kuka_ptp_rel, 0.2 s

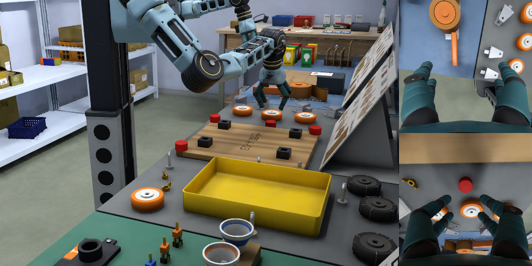R joints 37 12 -53 92 42 -91 -109, 451 15 925, 6 24 -97, -96 27 0, 49, tips 18 -33 131, 19 33 131, -19 32 131, -19 -32 131. L joints -33 63 35 131 69 -86 107, 382 380 1036, 30 -8 -95, -11 -99 5, 112, tips 19 66 131, 19 -66 131, -19 -66 131, -19 66 131. Torso joints 803. Base. Camera 389 -1394 1316, -12 93 -34, 99 13 -1

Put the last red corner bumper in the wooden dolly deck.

R: PTP_REL {A1 -0.90, A2 -0.29, A3 -0.86, A4 -2.09, A5 -0.89, A6 2.46, A7 -0.80}
R: GRIP(48.3)
L: PTP_REL {A1 0.03, A2 0.05, A3 -0.04, A4 -0.04, A5 0.02, A6 0.02, A7 0.02}
